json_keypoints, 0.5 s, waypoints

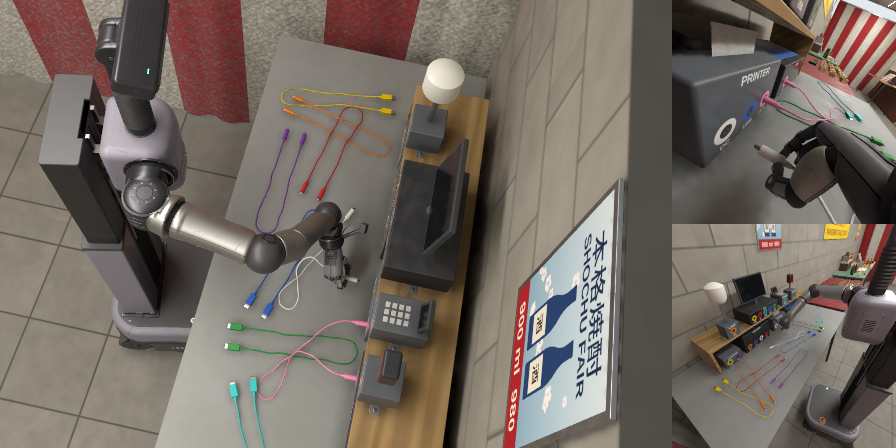R 543 -200 38, 43 -13 -89, -27 -96 0, 3, tips 15 27 90, 15 48 92, 5 38 52, -8 36 47. Base. Camera 385 -857 1816, 7 42 -91, 100 0 7
{"arm": {"points": [491.4, -185.3, 145.4, 546.3, -189.5, 38.2, 540.1, -211.3, 38.2], "thumb": [15.3, 27.4, 90.3], "index": [15.3, 47.7, 91.9], "middle": [5.3, 37.7, 52.4], "ring": [-8.2, 36.3, 47.0]}, "base": [0.0, 0.0, 0.000]}

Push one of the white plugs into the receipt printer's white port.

{"arm": {"points": [500.4, -191.3, 137.9, 555.5, -197.2, 31.0, 550.0, -216.4, 31.1], "thumb": [15.9, 34.5, 87.2], "index": [16.9, 40.9, 88.5], "ring": [-8.2, 36.0, 46.9]}, "base": [-0.5, 0.2, 0.000]}
